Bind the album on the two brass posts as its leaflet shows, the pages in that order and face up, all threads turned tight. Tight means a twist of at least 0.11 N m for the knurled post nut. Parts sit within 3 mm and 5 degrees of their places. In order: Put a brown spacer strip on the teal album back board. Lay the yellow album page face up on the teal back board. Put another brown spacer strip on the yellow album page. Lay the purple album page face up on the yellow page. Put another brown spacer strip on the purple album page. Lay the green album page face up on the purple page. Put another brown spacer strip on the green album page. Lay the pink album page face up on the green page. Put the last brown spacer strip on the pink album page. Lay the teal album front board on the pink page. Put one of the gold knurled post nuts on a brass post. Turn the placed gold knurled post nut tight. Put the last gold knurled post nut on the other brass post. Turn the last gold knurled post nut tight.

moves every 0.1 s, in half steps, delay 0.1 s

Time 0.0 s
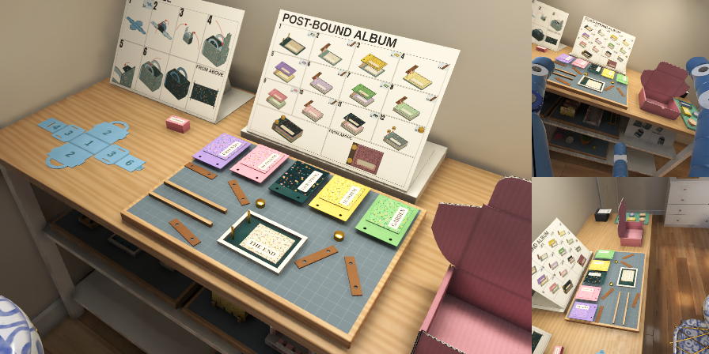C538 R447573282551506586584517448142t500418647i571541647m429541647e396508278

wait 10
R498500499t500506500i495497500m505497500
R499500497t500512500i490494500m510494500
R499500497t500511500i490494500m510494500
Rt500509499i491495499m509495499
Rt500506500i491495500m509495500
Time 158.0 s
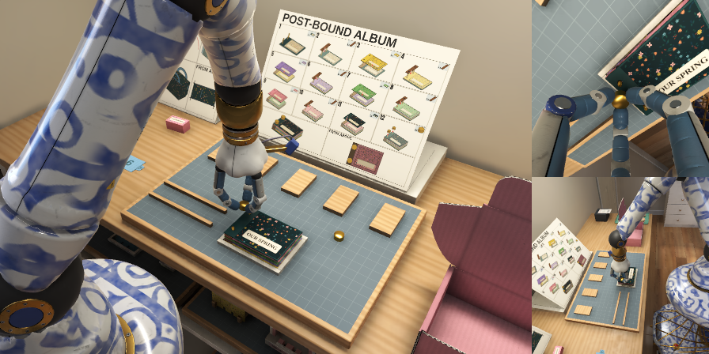C538 R486638408500600500469500405015t500484647i514508646m487508646e479519349

hold
R503502499
R506504501e511506497
R508506502e516508495
R508506502e516508495
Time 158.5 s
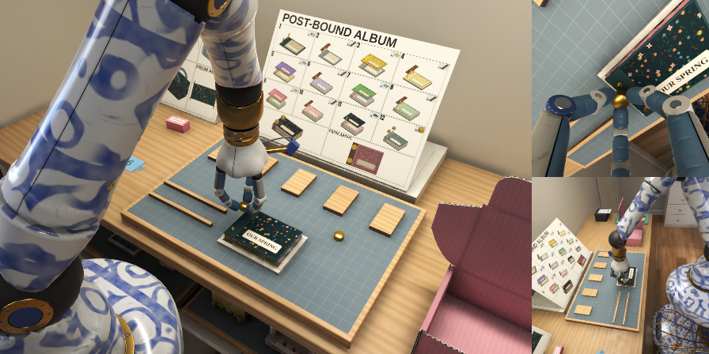C538 R487639408500600500469500405015t500484647i514508646m487508646e480520349

R506506501501500498500e513508498
R506508501e509506500
R504508500
R502510501
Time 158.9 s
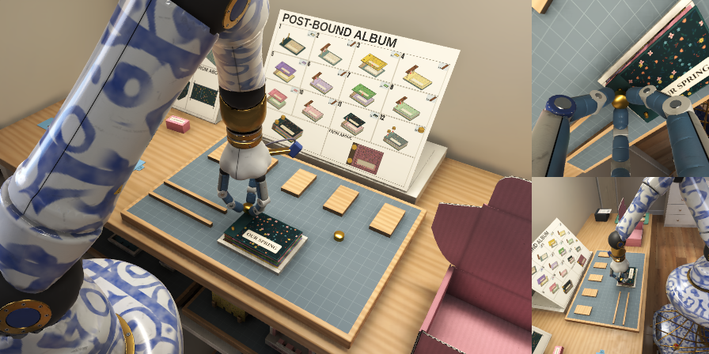C538 R488640408501600500469500405015t500484647i514508646m487508646e483522349

R500510500
R500510500
R500508500
R500498500
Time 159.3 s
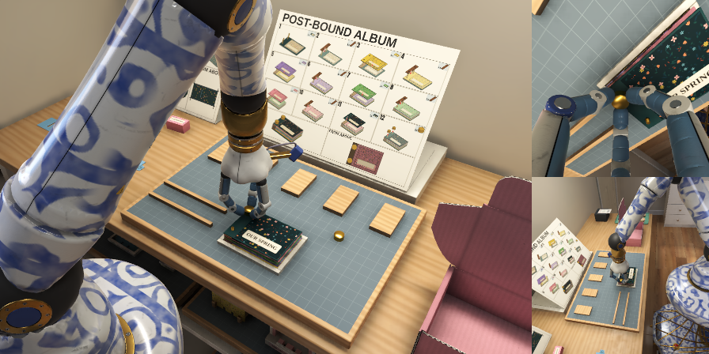C538 R489642409501600500469500405015t500484646i514508646m487508646e484523350

hold
hold
hold
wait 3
R500500500500532500500
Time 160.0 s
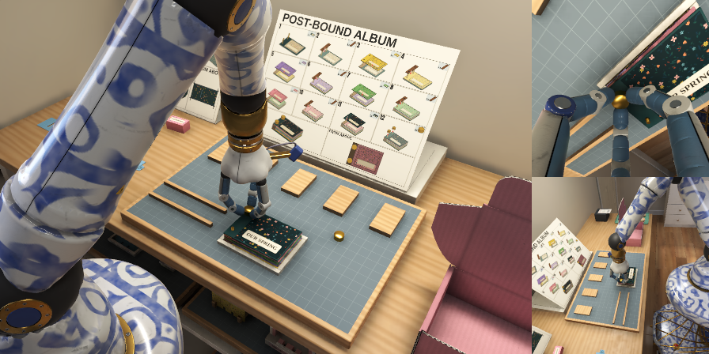C538 R489642409501600500469500405015t500484646i514508646m487508646e484523350

R500500500502566501500
R500500500502592501500
R500500500499610502500m506495496
R502500501499618502500
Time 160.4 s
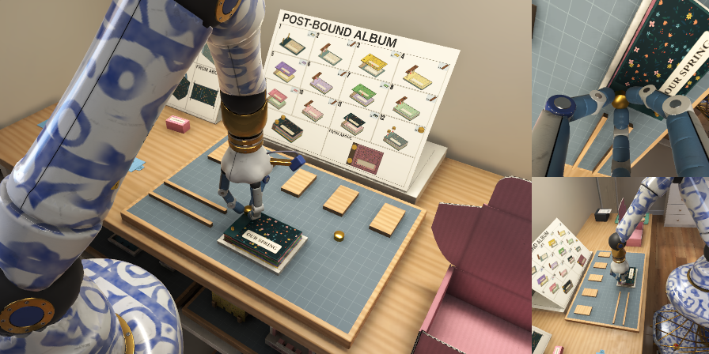C538 R489642409500600501433501425015t500484646i514507646m487509646e480521352

R502500501500620500500
R502500501500620500500
R500500500500618500500
R500500500500618500500
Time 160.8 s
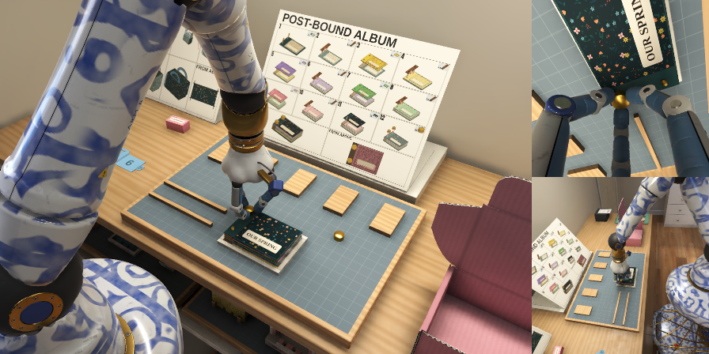C538 R489642409500600500401500515015t500484646i514508646m487509646e472519357

R500500500500620500500
R502500501502618501500m506494497
R500500500502618501500
R500500500500620500500
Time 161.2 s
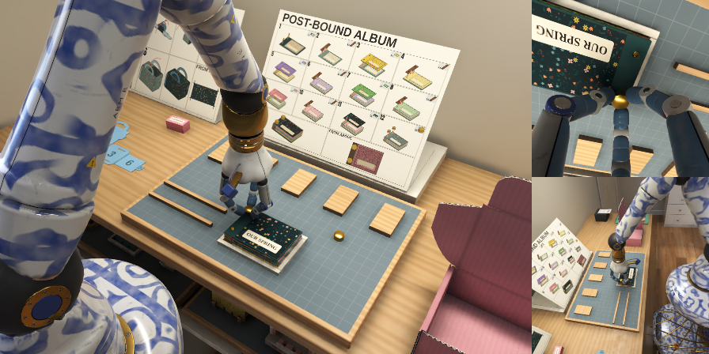C538 R489642409500600500439500579015t500484646i514507646m487509646e468518360

R500500500500618500500
R500500500502618501500
R501500498502618501500
R501500498500620500500
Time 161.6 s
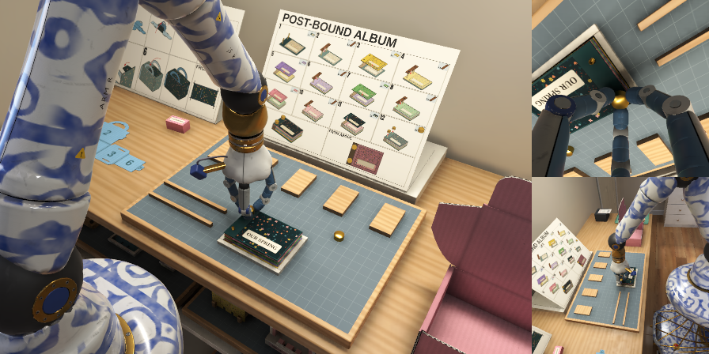C538 R489642409500600500523500597015t500484646i514508646m487508646e462517363

R500500500500618500500
R500500500502618501500
R500500500502618501500
R500500500500618500500
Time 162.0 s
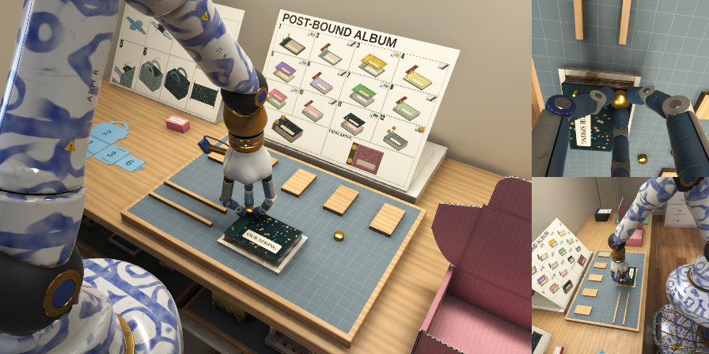C538 R489642409500600500590500544015t500484646i514507646m487508646e456518367

R500500500500618500500
R500500500500620500500
R500500500501618498500
R499500502501618498500
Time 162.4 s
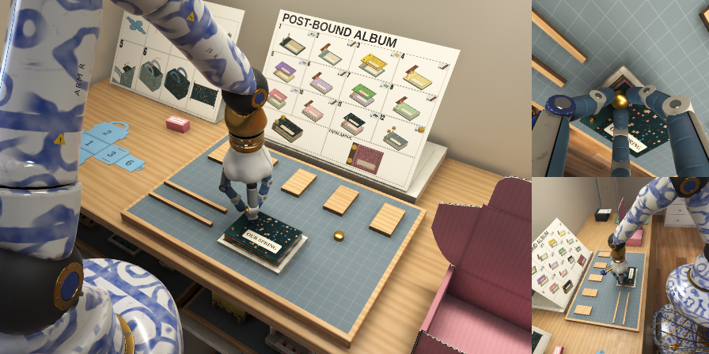C538 R489643409500600500591500458015t500484646i514507646m487508646e450519371

R497500501502618501500
R500500500502618501500
R500500500500618500500
R499500502500618500500
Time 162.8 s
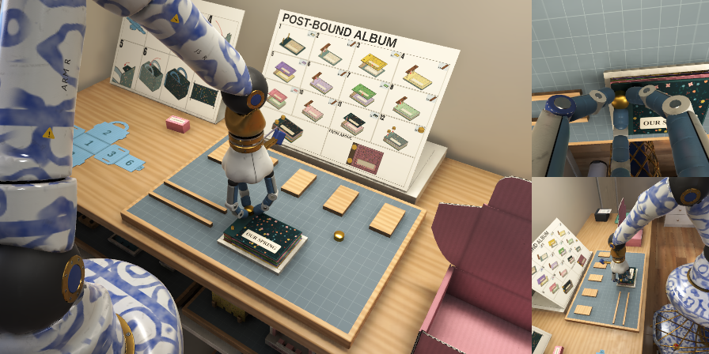C538 R489643409500600501525501403015t500484646i514507646m487508646e443521375

R499500502501620498500
R500500500501618498500i491496495m506493496
R501500503502610501500
R502500501502570501500
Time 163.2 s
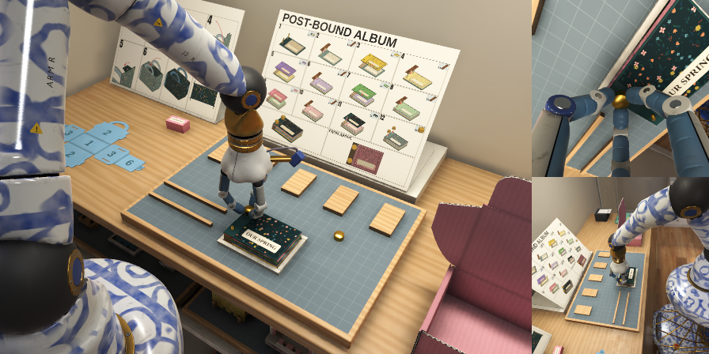C538 R489643409501600500442501419015t500484646i514508646m487508646e436524380

R500500500500528500500
hold
hold
Rt500505498i494496497m505496498
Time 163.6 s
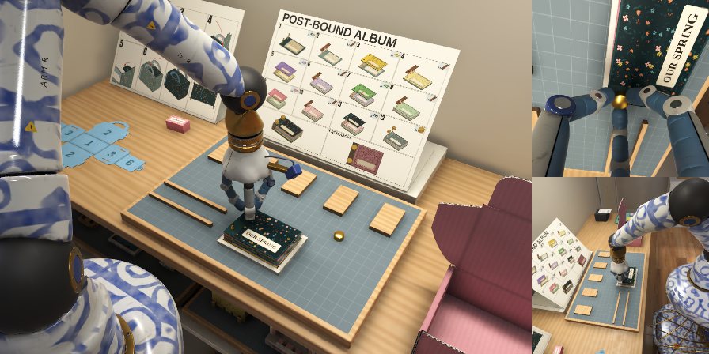C538 R489643409501600500419501441015t500484646i513508646m486508646e433526382

R500498500500494500500t500502499i498499499m502499499
R500498500500468500500t500499500i501500500m499500500
R501498498500438500500t500499500i501501500m499500500
R502498497498412499500t500498500i501500500m498501500
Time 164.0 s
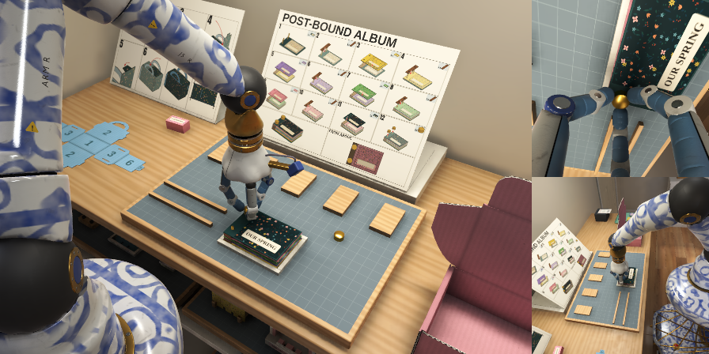C538 R489642409500600501435501424018t500483647i515509646m485508647e435525381

R500498496498396499500t500497500i502501500
R499498497498388499500t500495500i505502500m496503500
R501500498500386500500t500495500
R501500498499386502500
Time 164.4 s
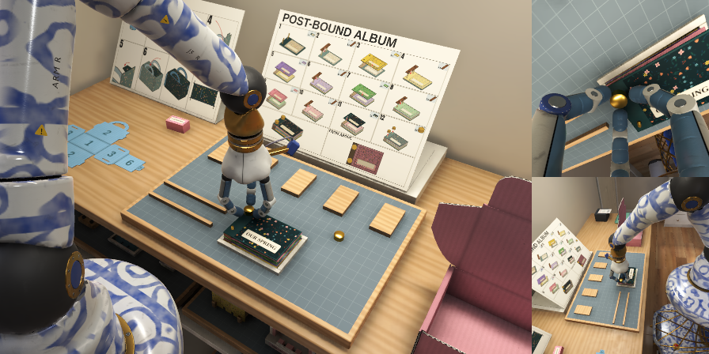C538 R489642408501600500499500400025t500479647i518510646m482510647e440522377

R500498500498386499500i502501500
R500498500498386499500
R500500500500386500500
R502500501500386500500
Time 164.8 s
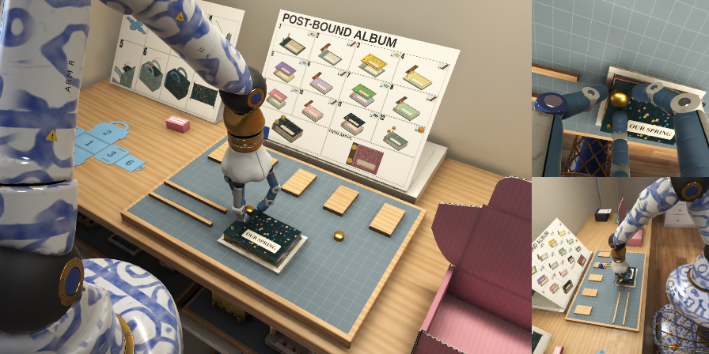C538 R489642408501600500574499433030t500476647i520511646m480511647e447519373

R502500501500386500500
R499500502498388499500
R500500500498388499500
R500498500500388500500
